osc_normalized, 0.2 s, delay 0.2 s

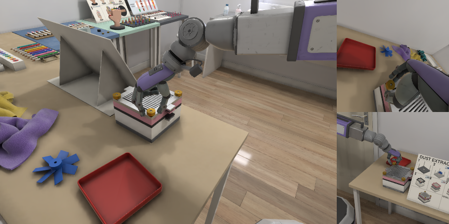R 669 124 878, -2 0 -100, 77 64 -1, 32, tips 15 24 122, 24 72 123, 6 71 123, -8 30 73, -18 31 66. Base. Camera 391 517 1216, 40 -71 -58, -85 -52 5

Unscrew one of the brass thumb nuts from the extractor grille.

[-0.002, 0.000, 0.001, 0.001, 0.002, -0.560, 0.32, 0.000, 0.000, 0.000, 0.000, 0.000, 0.000, 0.000, 0.000, 0.000, 0.000, 0.000, 0.006, 0.004, 0.005, 0.006, 0.000, 0.000, 0.000]
